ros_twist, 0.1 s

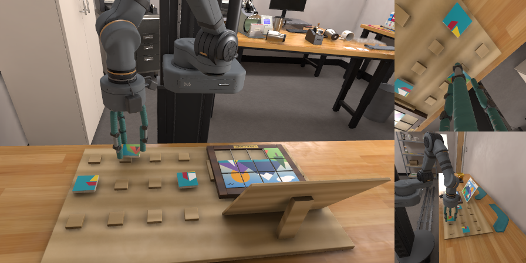R 387 -208 59, 0 0 -100, -7 -100 0, 59. Base. Camera 931 -130 483, -81 16 -56, 14 99 8

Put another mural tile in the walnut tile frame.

twist: {linear: {x: 0.008, y: 0.215, z: 0.036}, angular: {x: 0.05, y: 0.09, z: 0.08}}
gripper: {position: 0.048}
cmd_vel: {linear: {x: 0.000, y: 0.000}, angular: {z: 0.00}}
